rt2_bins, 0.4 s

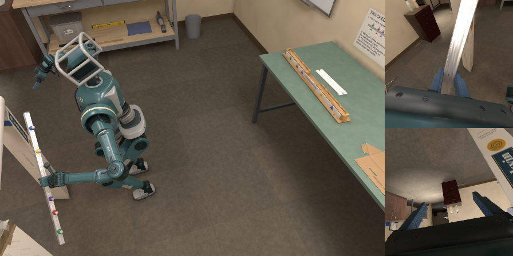R 424 -387 959, 71 -5 -70, 8 100 0, 110. L 423 321 809, 60 -58 -55, -80 -40 -45, 25. Base. Camera -108 1346 2086, -21 -64 -74, -94 34 -3

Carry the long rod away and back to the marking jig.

0 128 128 128 128 128 128 0 116 123 160 167 161 105 254 128 128 128
